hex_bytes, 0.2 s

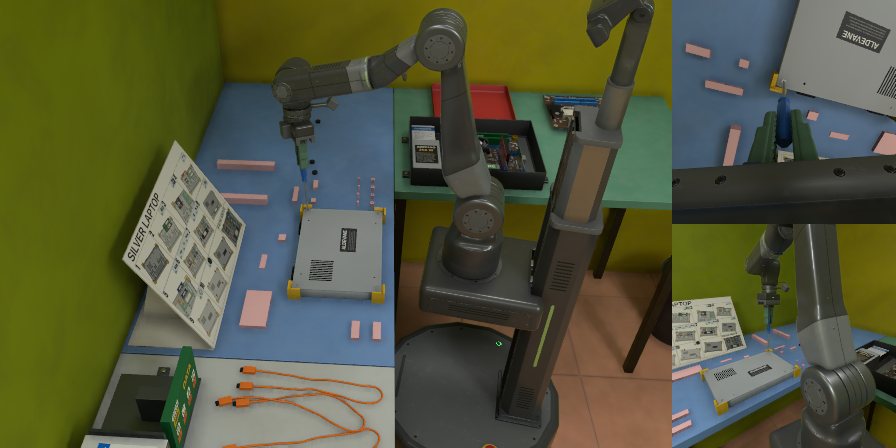R -82 980 1395, 6 99 -13, 31 -15 -94, 13. Base. Camera 1151, 0 65 76, 100 0 0

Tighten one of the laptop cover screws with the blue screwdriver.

7FE7EF804800808CDEF58800800800
